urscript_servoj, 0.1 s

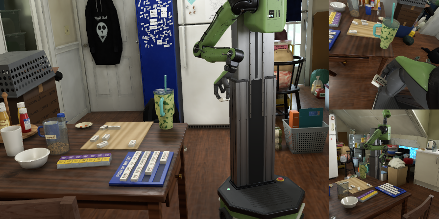R joints -42 24 139 -107 160, 169 -299 183, 38 3 -92, -71 -62 -32, 21, tips 15 29 124, 23 66 125, 6 65 125, -10 43 56. Torso joints 857. Base. Camera 1816 -961 653, -94 20 -28, 22 97 -7
servoj([-0.7263, 0.4231, 2.4270, -1.8746, 2.7889])
rq_move(198)
set_thumb([0.015, 0.029, 0.124])
set_index([0.023, 0.066, 0.125])
set_middle([0.006, 0.065, 0.125])
set_ring([-0.010, 0.043, 0.056])
set_torso([0.857])
set_base([0.000, 0.000, 0.0000])

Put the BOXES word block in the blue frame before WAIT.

servoj([-0.7305, 0.4260, 2.4283, -1.8711, 2.7922])
rq_move(238)
set_thumb([0.015, 0.041, 0.121])
set_index([0.023, 0.061, 0.124])
set_middle([0.006, 0.058, 0.123])
set_base([0.046, -0.002, -0.0900])
